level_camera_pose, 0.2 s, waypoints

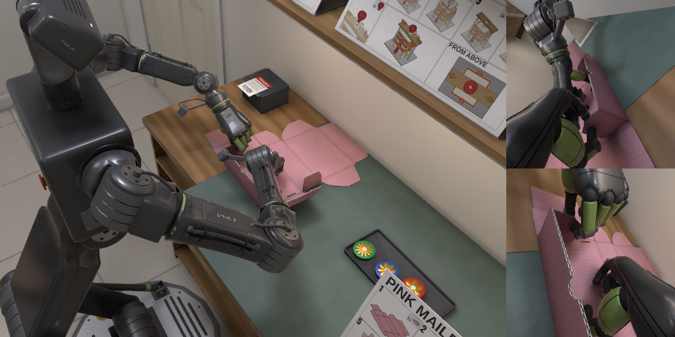R 20 1095 1015, 0 100 2, 24 -2 97, 21, tips 17 22 106, 16 73 108, 6 43 74, -10 40 66, -22 39 59. L -45 1057 1099, 29 95 -5, -49 20 85, 0, tips 19 -36 105, 19 -50 107, 6 -45 63, -10 -42 56, -22 -42 51. Base. Camera 1893, -1 72 70, 100 1 0
R505774504500600502524498597021t500500500i500500500m500500500r500500500l500500500 L489764525529595495451520585000t500500500i500500500m500500500r500500500l500500500 B500500500

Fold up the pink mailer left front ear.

R505777503499600501524500597024t503500502i498505503r500500499l500500499 L490765526530595495450520584000t500487493i503512491l501501501
